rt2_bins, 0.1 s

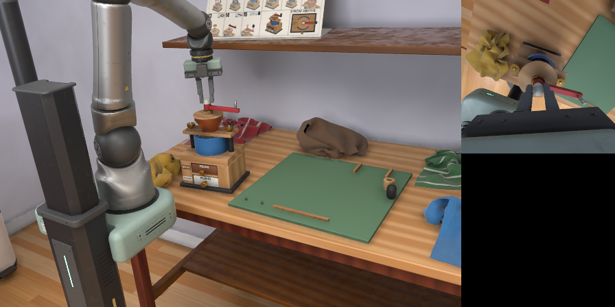R 385 -39 284, 0 -1 -100, 51 -86 1, 21. Base. Camera -669 -827 649, 76 52 -39, 53 -84 -8

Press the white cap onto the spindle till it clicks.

0 127 128 127 128 128 128 255 128 128 128
